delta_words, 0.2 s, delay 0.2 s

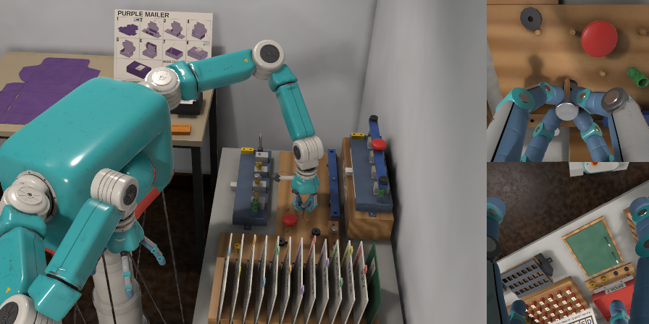R -237 987 890, 0 100 0, 98 0 20, 126, tips 0 -73 123, 72 0 123, 0 72 123, -72 0 123. L 194 1268 1389, 1 100 0, -65 1 76, 14, tips 0 13 123, 14 0 123, 0 -15 123, -14 0 122. Base. Camera 1388, 1 62 78, 100 -1 0

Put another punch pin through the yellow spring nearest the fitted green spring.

R right 0 L left 75 up 17 away 54 tipaway 0 close 14t500490495i486500492m500514493r512500494
